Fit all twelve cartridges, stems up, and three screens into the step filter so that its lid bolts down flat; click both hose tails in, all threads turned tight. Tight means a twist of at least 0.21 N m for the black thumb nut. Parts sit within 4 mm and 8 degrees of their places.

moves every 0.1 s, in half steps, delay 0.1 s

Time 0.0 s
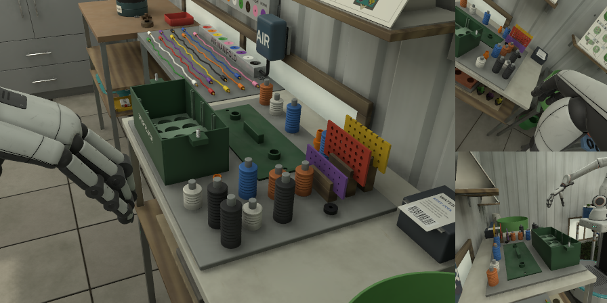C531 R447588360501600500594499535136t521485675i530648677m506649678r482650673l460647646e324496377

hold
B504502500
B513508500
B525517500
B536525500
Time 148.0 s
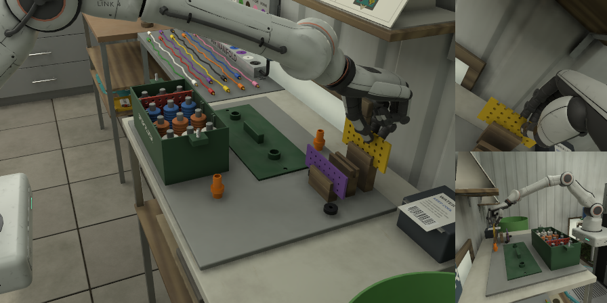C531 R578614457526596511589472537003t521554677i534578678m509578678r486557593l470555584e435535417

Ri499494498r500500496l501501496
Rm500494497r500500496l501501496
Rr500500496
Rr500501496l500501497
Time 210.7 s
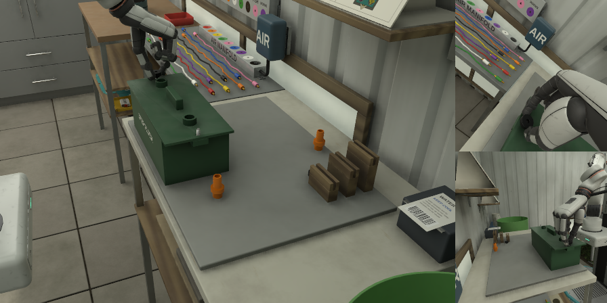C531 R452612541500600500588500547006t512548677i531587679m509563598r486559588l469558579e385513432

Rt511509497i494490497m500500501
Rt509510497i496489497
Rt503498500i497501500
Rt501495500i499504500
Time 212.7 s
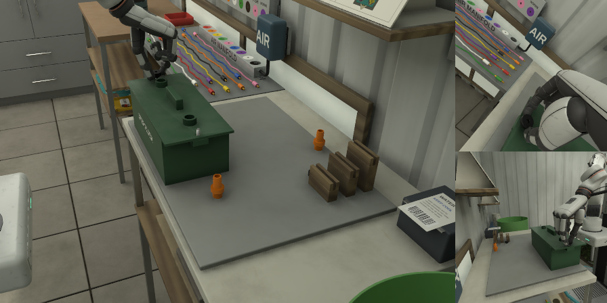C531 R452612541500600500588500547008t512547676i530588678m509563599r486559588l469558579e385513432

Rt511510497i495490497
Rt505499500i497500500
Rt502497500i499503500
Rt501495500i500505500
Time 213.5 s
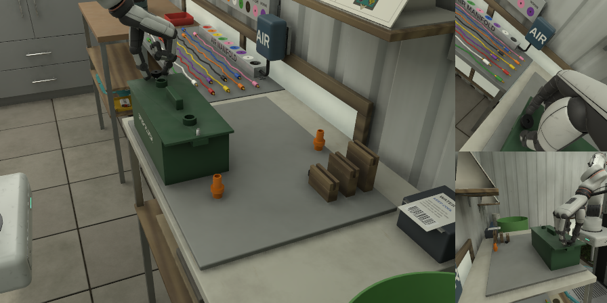C531 R452612541500600500588500547017t514540677i528593678m509563599r486559588l469558579e384513432

Rt489510500i510491500
Rt499510499i502491498
Rt507511499i496489498
Rt510511499i494488497
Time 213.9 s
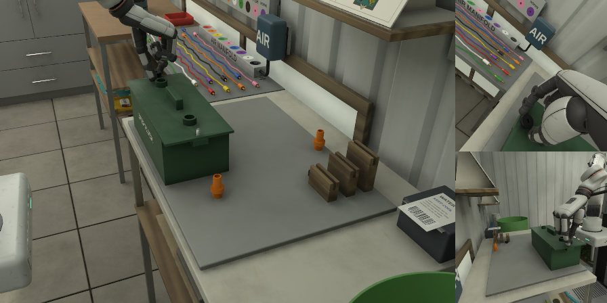C531 R452612541500600500588500547000t502552676i541584678m509563599r486559588l469558579e385513432

Rt509505500i494491498
Rt509504499i494492497
Rt510504499i493492497
Rt511504498i493492496
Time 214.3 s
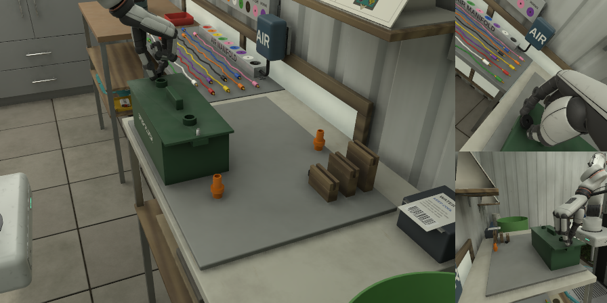C531 R452612541500600500588500547001t506552677i537584679m509563599r486559588l469558579e385513432

Rt512505498i493492496
Rt512506497i492491496
Rt512508497i493491496
Rt510509497i494490496
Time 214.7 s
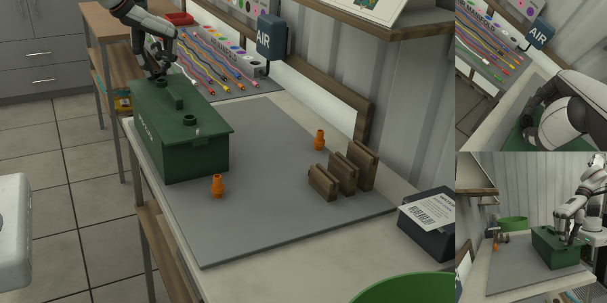C531 R452612541500600500588500547008t515546676i528588679m509563599r486559588l469558579e385513432

Rt508510497i497489497
Rt503498500i498501500
Rt501495500i499504500
Rt500495500i500505500
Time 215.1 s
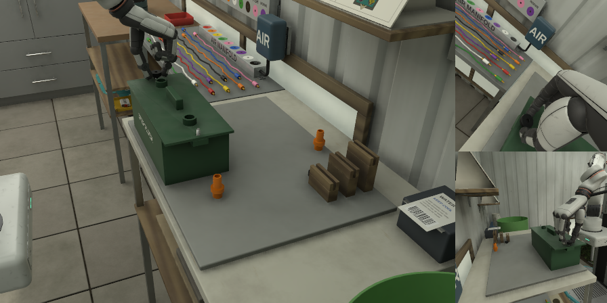C531 R452612541500600500588500547012t521544676i522590678m509563599r486559588l469558579e385513432

Rt494497500i506503500
Rt487502500i513498500
Rt482507500i516493500
Rt485509500i513491500
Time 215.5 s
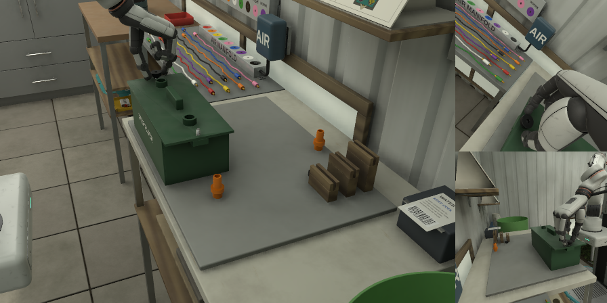C531 R452612541500600500588500547015t511541677i532592678m509563599r486559588l469558579e384513432

Rt495510500i505491500
Rt504511499i497490498
Rt509512499i493489497
Rt510506500
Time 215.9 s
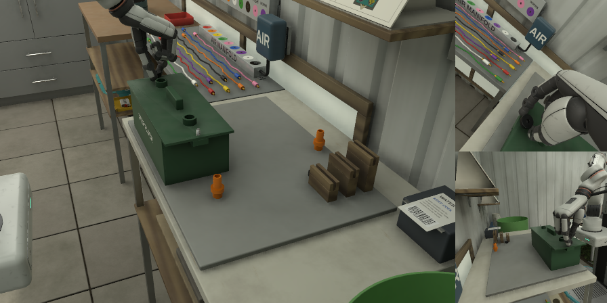C531 R452612541500600500588500547000t504554676i539582678m509563599r486559588l469558579e384513432

Ri496492498
Rt509504499i495493497
Rt510504499i494493497
Rt511504498i492493496
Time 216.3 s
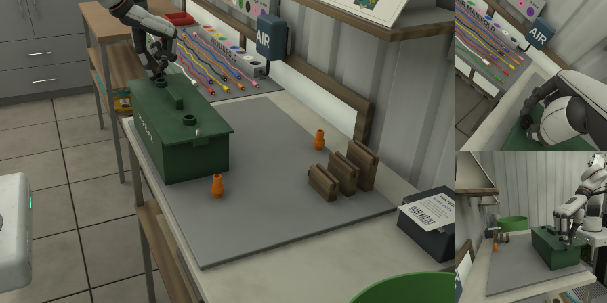C531 R452612541500600500588500547001t507552677i536584679m509563599r486559588l469558579e385513432

Rt512505498i492492497
Rt513507497i493492496
Rt512509497i494491497
Rt510510497i495490497
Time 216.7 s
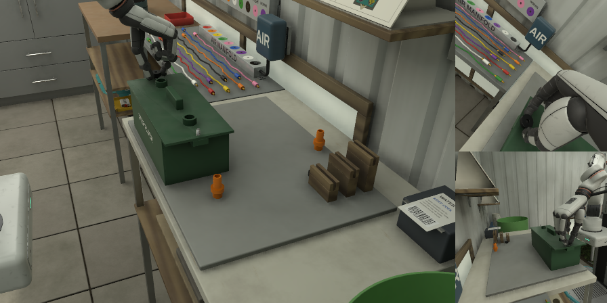C531 R452612541500600500588500547009t515545677i527588678m509563599r486559588l469558579e385513432

Rt505499500i496501500
Rt502496500i498503500
Rt501495500i500505500
Rt497497500i503503500
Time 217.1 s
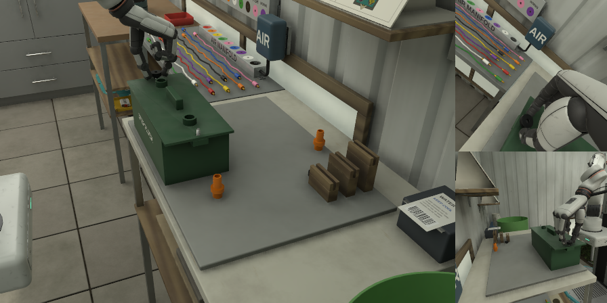C531 R452612541500600500588500547014t520542677i522591678m509563599r486559588l469558579e385513432

Rt490500500i510500500
Rt484506500i516495500
Rt484509500i516492500
Rt491510499i509491499
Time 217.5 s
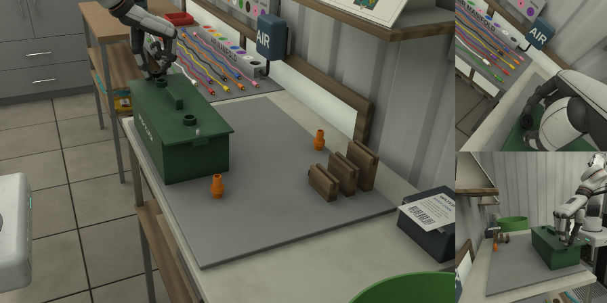C531 R452612541500600500588500547012t507543677i536590679m509563599r486559588l469558579e384513432

Rt500510499i500491498
Rt507511499i494489498
Rt509510499i493488497
Rt509505500i495491498
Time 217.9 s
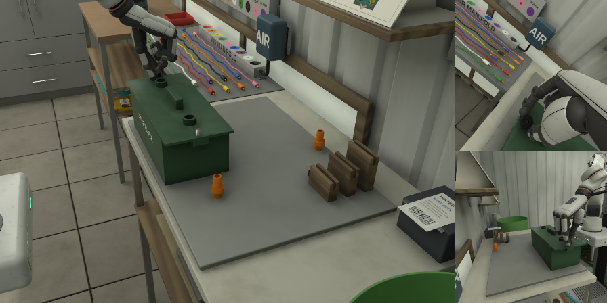C531 R452612541500600500588500547000t504553676i539583678m509563599r486559588l469558579e385513432

Rt510504499i495492497
Rt511504499i494493497
Rt511504498i492493496
Rt512505498i492492496
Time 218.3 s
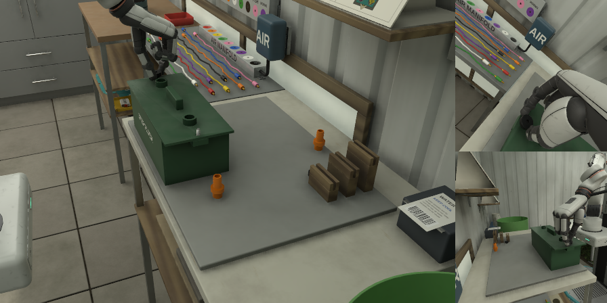C531 R452612541500600500588500547003t508550676i536585679m509563599r486559588l469558579e385513432

Rt512506498i492491497
Rt512508498i493490497
Rt510509497i494490497
Rt508510497
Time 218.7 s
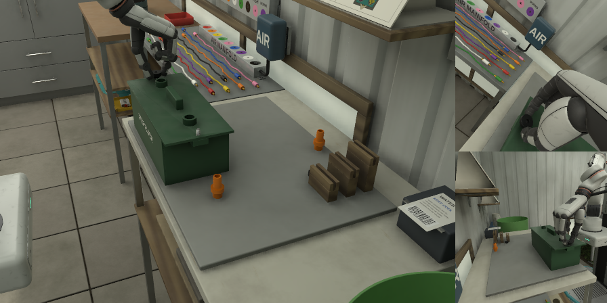C531 R452612541500600500588500547009t518545677i525589679m509563599r486559588l469558579e385513432

Rt502497500i498502500
Rt501495500i500505500
Rt498495500i501505500
Rt492498500i507502500
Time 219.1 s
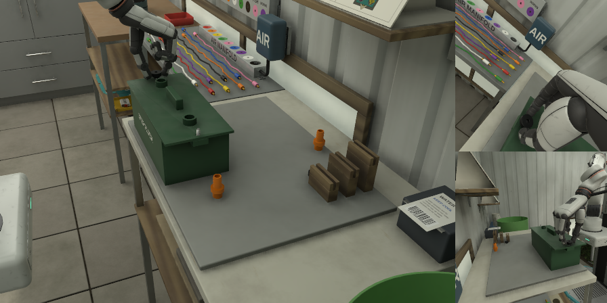C531 R452612541500600500588500547015t521541677i522592678m509563599r486559588l469558579e385513432

Rt485503500i514497500
Rt483508500i517492500
Rt488510499i512491499
Rt497510499i503491499
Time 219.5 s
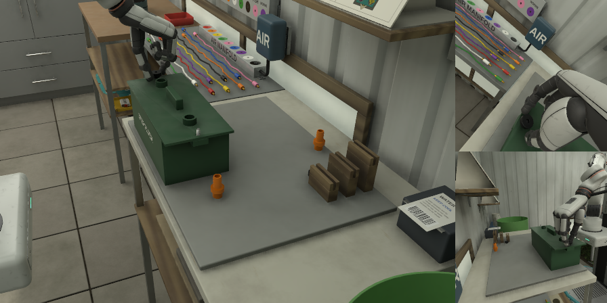C531 R452612541500600500588500547009t504545677i539588679m509563599r486559588l469558579e384513432

Rt505511499i496490498
Rt509511499i494489497
Rt509505500i495492498
Ri495493498
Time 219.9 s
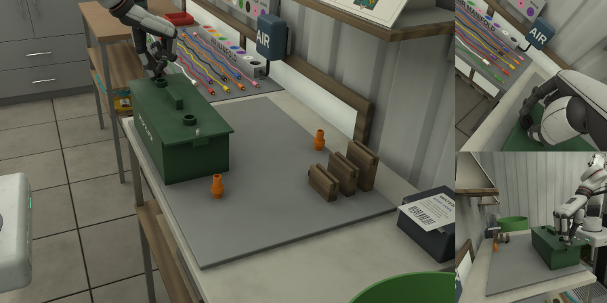C531 R452612541500600500588500547000t505554676i539582678m509563599r486559588l469558579e385513432

Rt509503499i494493497
Rt510504499i493493497
Rt512504498i493493497
Rt512506498i492493497
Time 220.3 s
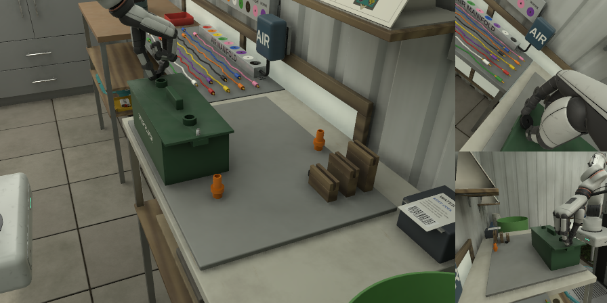C531 R452612541500600500588500547004t509549677i534585679m509563599r486559588l469558579e385513432

Rt513507497i493492496
Rt512509497i494491496
Rt510510497i496490497
Rt504499500i497501500
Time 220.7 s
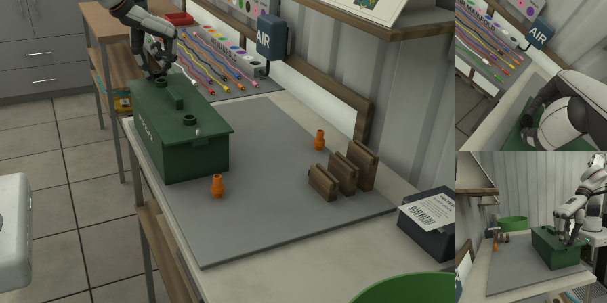C531 R452612540500600500588500547010t518545676i524589678m509563599r486559588l469558579e385513432

Rt502496500i499504500
Rt501495500i500505500
Rt496497500i504503500
Rt488501500i511499500
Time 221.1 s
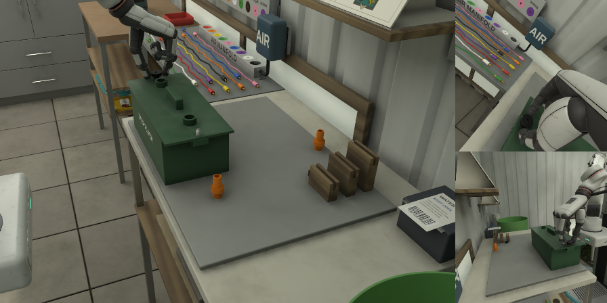C531 R452612541500600500588500547017t521540677i523593678m509563599r486559588l469558579e384513432

Rt483506500i516494500
Rt484509500i514491500
Rt493510500i507491500
Rt502511499i499490498
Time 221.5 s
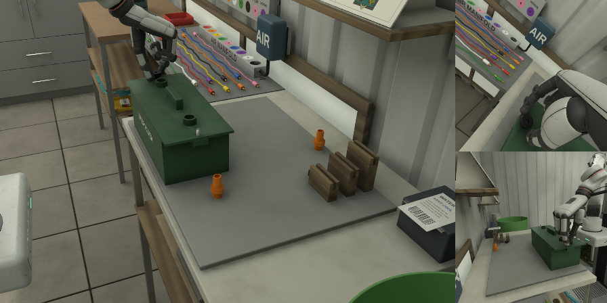C531 R452612541500600500588500547007t501546677i541586678m509563599r486559588l469558579e384513432

Rt508512499i494489498
Rt510507500
Rt509505500i494491498
Rt509505499i494492497
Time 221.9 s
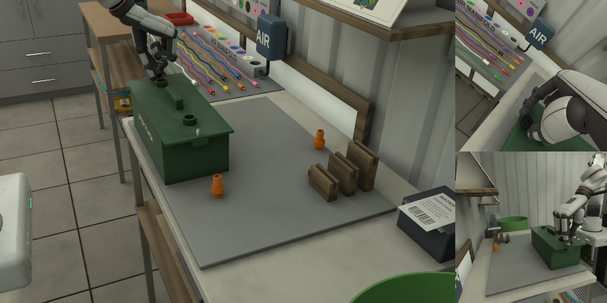C531 R452612541500600500588500547000t505553677i539583679m509563599r486559588l469558579e385513432

Rt510504498i493492496
Rt512504498i493492496
Rt513505498i493492496
Rt513507497i493491496
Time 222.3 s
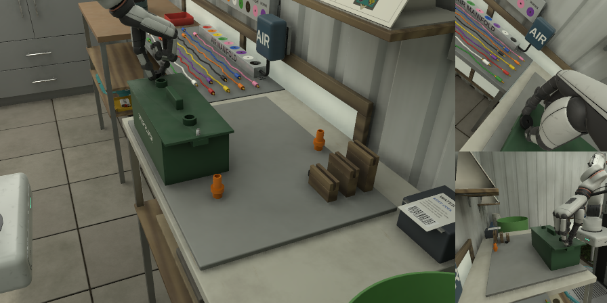C531 R452612541500600500588500547006t510548677i532587679m509563599r486559588l469558579e385513432

Rt511508497i493490496
Rt510510497i495489497
Rt504499500i496500500
Rt502497500i499503500
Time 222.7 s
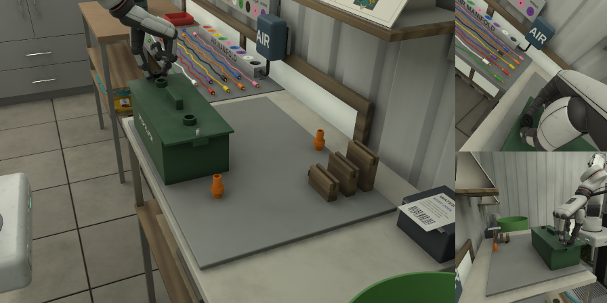C531 R452613541500600500588500547010t520545677i523589678m509563599r486559588l469558579e385513432

Rt501495500i500505500
Rt498496500i502503500
Rt491499500i508501500
Rt484504500i514496500
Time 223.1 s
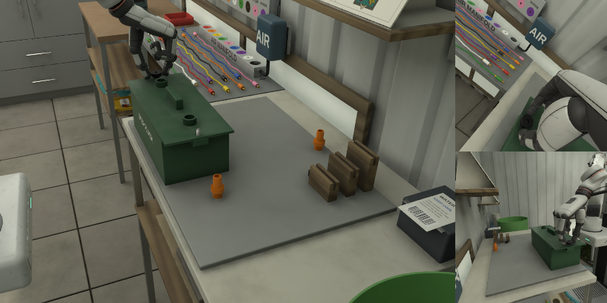C531 R452612541500600500588500547017t520540677i524593679m509563599r486559588l469558579e384513432

Rt483509500i516492500
Rt489510500i510491500
Rt499510500i502491499
Rt506511499i495489497
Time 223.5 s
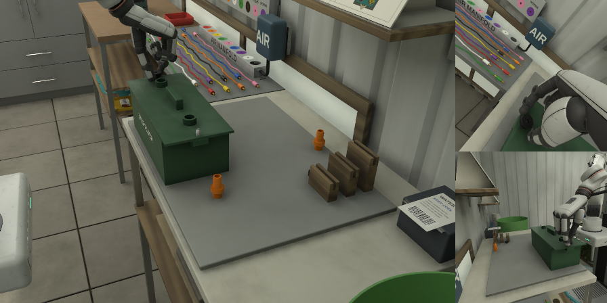C531 R452612541500600500588500547004t501549677i541585679m509563599r486559588l469558579e384513432

Rt509511499i494489497
Rt508505500i495492498
Rt509504499i495492497
Rt510503499i494493497
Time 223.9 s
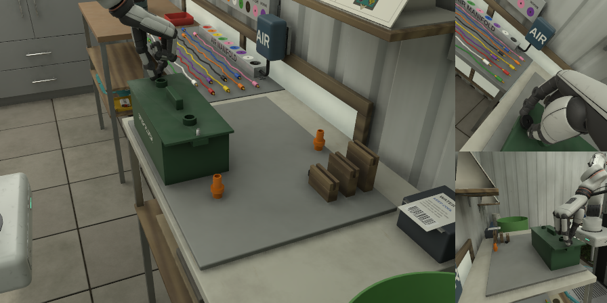C531 R452612541500600500588500547000t505553677i538583679m509563599r486559588l469558579e385513432

Rt510504498i493493496
Rt511505498i492493497
Rt512506497i492492496
Rt512508497i493491497
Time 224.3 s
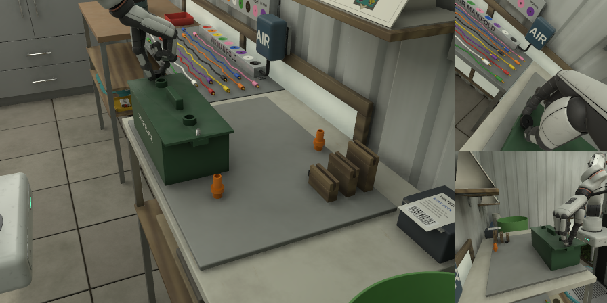C531 R452612541500600500588500547006t511547677i530587679m509563599r486559588l469558579e385513432

Rt512509497i495490497
Ri497490497
Rt503498500i497502500
Rt501495500i499505500
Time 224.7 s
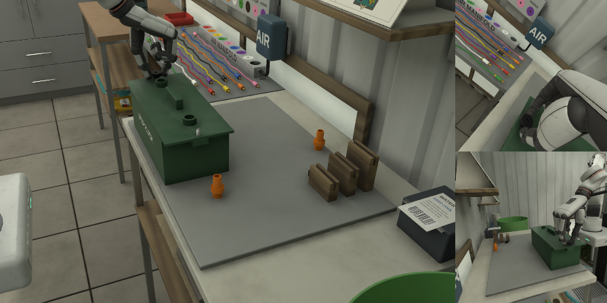C531 R452613540500600500588500547011t520544677i522589678m509563599r486559588l469558579e385513432

Rt500495500i501505500
Rt494498500i506503500
Rt487503500i513498500
Rt483508500i516493500
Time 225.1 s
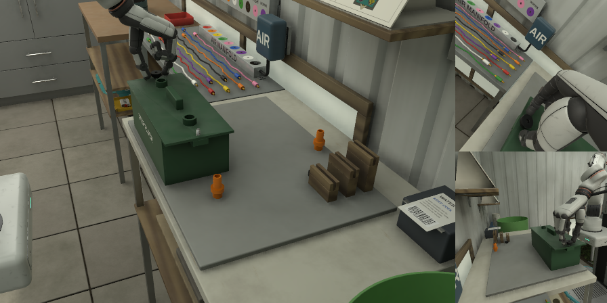C531 R452612541500600500588500547018t517540677i526594678m509563599r486559588l469558579e384513432

Rt486509500i513491500
Rt495509499i505491499
Rt504511499i498490498
Rt509512499i494489497
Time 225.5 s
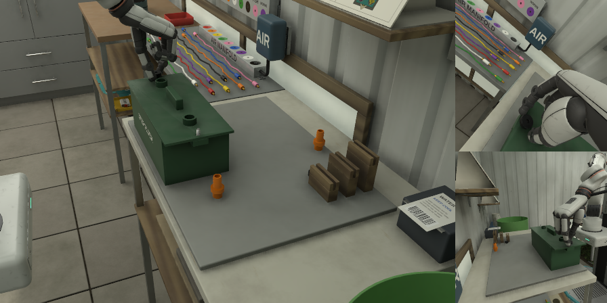C531 R452612541500600500588500547002t502550676i541584678m509563599r486559588l469558579e384513432

Rt509506500i494491498
Ri494492498
Rt509504499i494492497
Rt511505499i494492497
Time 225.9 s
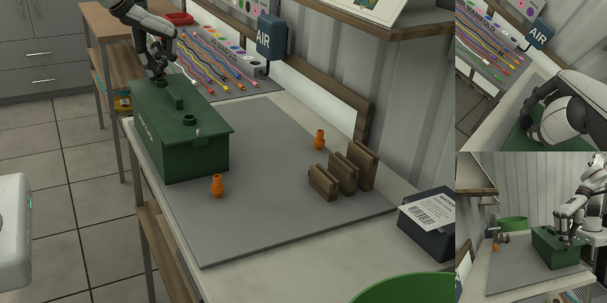C531 R452612541500600500588500547000t505552677i537584679m509563599r486559588l469558579e385513432

Rt512505498i493493496
Rt513506497i492492496
Rt513507497i492491496
Rt512508497i493490497
